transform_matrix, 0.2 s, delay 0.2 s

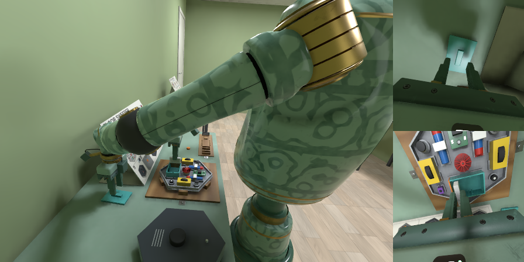R 410 -45 99, 1 1 -100, -34 94 1, 9. L 533 180 50, 0 0 -100, 25 -97 0, 36. Base. Camera 81 569 512, 33 -86 -38, -92 -38 6
right matrix: -0.940 -0.342 0.006 0.410 -0.342 0.940 0.012 -0.045 -0.010 0.010 -1.000 0.099; gripper: 0.009
left matrix: 0.967 0.253 -0.004 0.533 0.253 -0.967 -0.005 0.180 -0.005 0.004 -1.000 0.050; gripper: 0.036
base: 0.000 0.000 0.000

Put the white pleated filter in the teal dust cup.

right matrix: -0.940 -0.342 -0.006 0.411 -0.342 0.940 0.000 -0.047 0.006 0.002 -1.000 0.091; gripper: 0.000
left matrix: 0.967 0.253 -0.004 0.533 0.253 -0.967 -0.005 0.179 -0.005 0.004 -1.000 0.050
